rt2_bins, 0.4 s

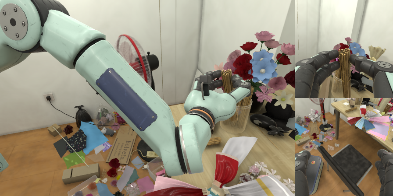R 528 -74 1031, 3 75 -66, 100 2 7, 152, tips 0 -92 177, 15 90 178, -15 90 178. L 680 697 1068, -1 100 2, 98 0 22, 21, tips 0 23 176, 15 -20 178, -15 -20 178. Camera 786 193 1346, -50 66 -56, 83 56 -8

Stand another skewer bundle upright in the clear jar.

0 128 128 128 128 128 128 0 128 128 128 128 128 128 128 128 128 145 138 134 177 176 139 245 128 128 128 128 128 128 128 128 128
